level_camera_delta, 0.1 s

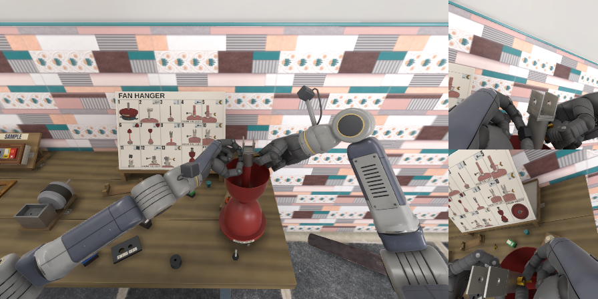R 73 339 404, -85 46 -25, 2 51 86, 0, tips 18 36 105, 18 58 107, 7 45 63, -10 43 56, -22 42 51. L 48 338 414, 88 41 22, 1 45 -89, 6, tips 20 -32 107, 19 -60 108, 7 -45 62, -11 -42 56, -22 -42 51. Base. Head 0 36. Camera 1379, 0 59 81, 100 0 0

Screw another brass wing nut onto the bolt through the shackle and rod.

R500500500515499500501t505512494i502489495m500500500r500500500l501499501 L500500499489500500494t498486493i502514490m500501500r500500500l500500500 B500500500
